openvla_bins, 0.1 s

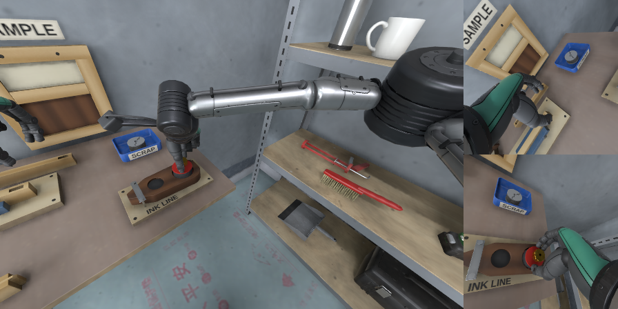R -135 17 457, -6 77 63, -22 -63 75, 40, tips 15 19 124, 24 74 125, 7 75 126, -10 40 60, -22 41 53. L -418 -15 340, -7 76 64, 23 64 -73, 60, tips 15 -9 124, 23 -84 126, 6 -84 125, -10 -40 66, -21 -39 59. Base. Camera 394, 7 -77 -64

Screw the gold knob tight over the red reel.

128 128 128 130 98 104 111 128 128 128 128 128 128 128 128 128 128 128 128 128 128 128 128 128 128 128 128 128 159 128 128 128 128 128 128 128 128 128 128 128 128 128 128 128 128 128 128
